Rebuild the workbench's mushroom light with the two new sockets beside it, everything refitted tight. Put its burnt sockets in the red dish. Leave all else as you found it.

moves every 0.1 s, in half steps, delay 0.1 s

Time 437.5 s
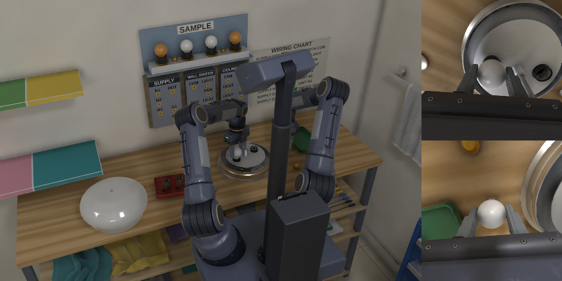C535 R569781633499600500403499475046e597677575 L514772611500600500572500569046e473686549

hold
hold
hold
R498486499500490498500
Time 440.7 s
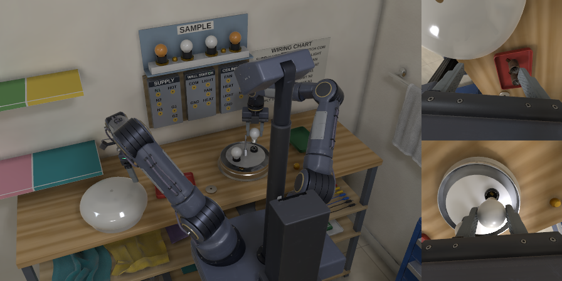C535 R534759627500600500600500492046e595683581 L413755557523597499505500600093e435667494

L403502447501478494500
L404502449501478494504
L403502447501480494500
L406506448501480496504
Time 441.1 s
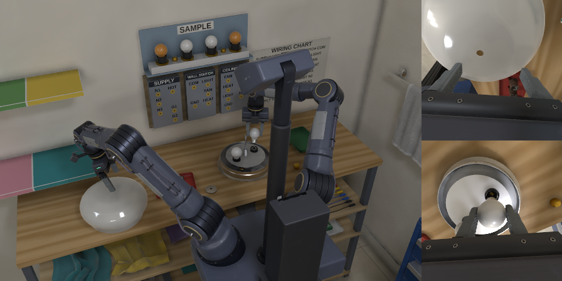C535 R534759627500600500600500492046e595683581 L392755546528596503489500599100e428672492

L403506447501480496500
L404506449501480494503
L406510450501478494500
L415516454501480496503
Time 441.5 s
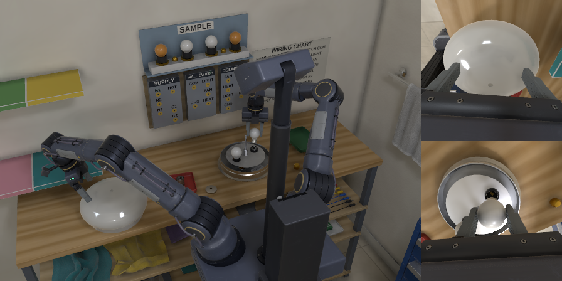C535 R534759627500600500600500492046e595683581 L370757535531595509474500596107e418683493

L425522460501482498500
L450520473501488498500
L480508486
hold
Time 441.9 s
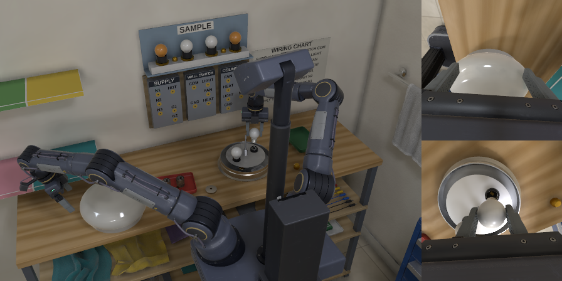C535 R534759627501600500600499492046e595683581 L358761529533594512465500594110e411693493

hold
hold
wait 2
R504500499 L504498501
R506500499
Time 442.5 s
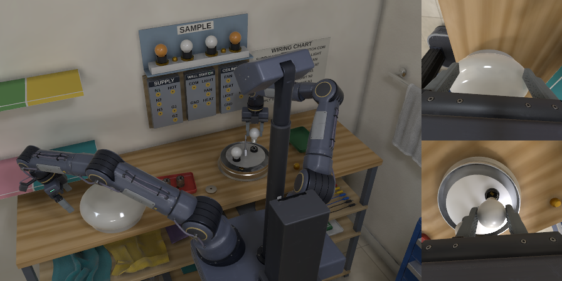C535 R534759627500600500600499492046e595683581 L358761529532594512465500594110e411693493

L504498501
hold
hold
R502510500500456500500
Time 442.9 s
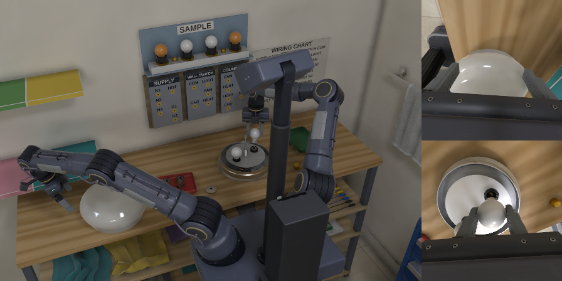C535 R535759627500600500600499492046e595682580 L359761530532594512465500594110e411693493

R501520498500414500500
R501526498500400500500
R501526498500406502500
R501528498500442500500
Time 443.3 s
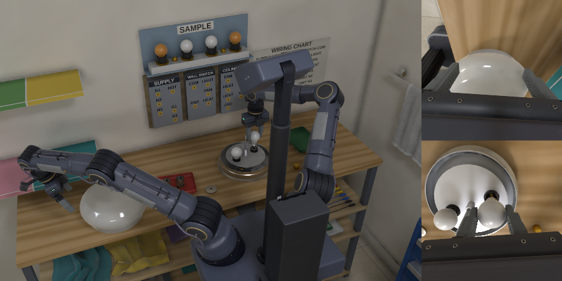C535 R534764627500600500583500555046e598687584 L359761530532594512465500594110e411693493

R502528500
R502524500
R502518500
R504510499
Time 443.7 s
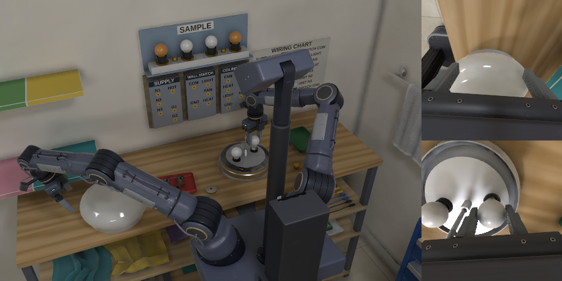C535 R534770627501600500578499563046e597690585 L359761530532594512465500594110e411693493

R503502497500500502500
hold
hold
R501498498500548500500
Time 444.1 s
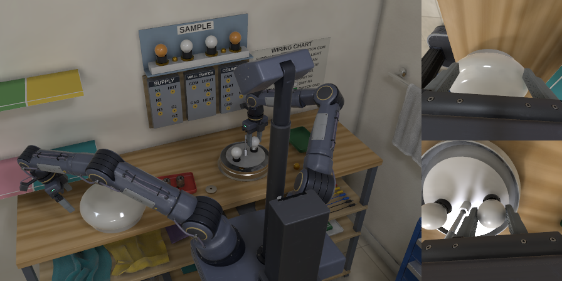C535 R535770627500600500578500563046e598690585 L359761530532594512465500594110e411693493

R501500498500598500500e486488495
R501500498500616500500
R501498498500618500500
R501498498500618502500
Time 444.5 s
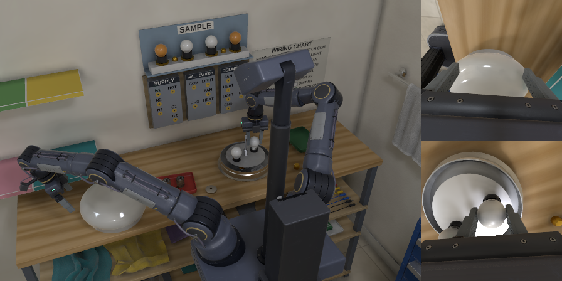C535 R535770627501600500599499488046e595686583 L359761530532594512465500594110e411693493

R501498498500618502500
R501498498500618500500
R501498498500618500500e484486492
R501498498500618502500
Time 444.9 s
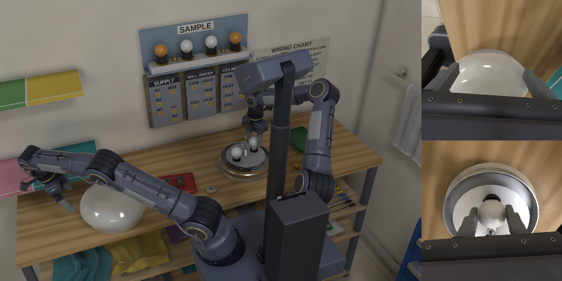C535 R534770627500600500555500416046e591682581 L359761530532594512465500594110e411693493

R501498498500618502500
R501498498500616500500
R501498498500618500500
R501498498500620500500
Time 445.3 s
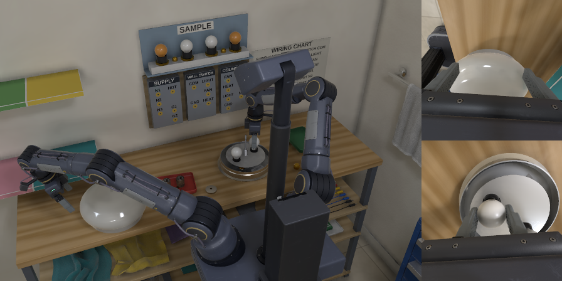C535 R534771627500600500469500405046e586678578 L359761530532594512465500594110e411693493

R501498498500616500500
R501498498500616500500
R501498498500614500500e482490492
R501498498500616500500
